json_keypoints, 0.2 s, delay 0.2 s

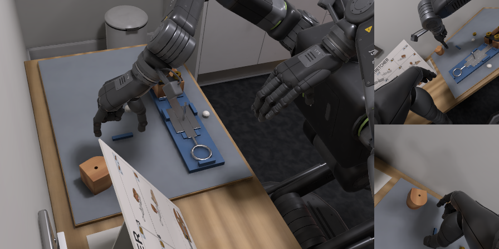R 620 7 103, -1 0 -100, 100 -6 -1, 51, tips 15 2 125, 15 92 126, 7 43 74, -10 40 66, -22 39 59. L 310 107 208, 0 0 -100, -100 0 0, 96, tips 15 12 123, 21 -106 124, 4 -106 125, -13 -107 122, -28 -104 102. Camera 715 605 718, -27 -66 -70, -95 30 9
{"right": {"points": [621.2, 7.8, 223.4, 584.7, 9.4, 103.7, 655.8, 5.4, 103.1], "thumb": [14.8, 1.5, 124.6], "index": [15.0, 92.4, 125.6], "middle": [6.5, 43.3, 73.8], "ring": [-9.6, 40.4, 65.7], "little": [-21.7, 39.1, 59.5]}, "left": {"points": [310.1, 106.8, 328.3, 252.2, 106.6, 208.3, 368.2, 106.9, 208.4], "thumb": [15.1, 12.0, 123.1], "index": [21.1, -105.7, 124.2], "middle": [4.0, -106.2, 125.3], "ring": [-12.5, -106.9, 121.5], "little": [-28.1, -104.4, 102.2]}}

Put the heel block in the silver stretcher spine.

{"right": {"points": [670.7, 56.4, 213.0, 637.8, 44.1, 92.9, 704.0, 69.6, 93.1], "thumb": [14.8, 1.6, 124.6], "index": [15.0, 92.5, 125.6], "middle": [6.5, 42.9, 73.6], "ring": [-9.6, 40.3, 65.3], "little": [-21.5, 39.3, 58.7]}, "left": {"points": [310.7, 107.0, 328.2, 252.6, 106.9, 208.2, 368.6, 107.1, 208.1]}}
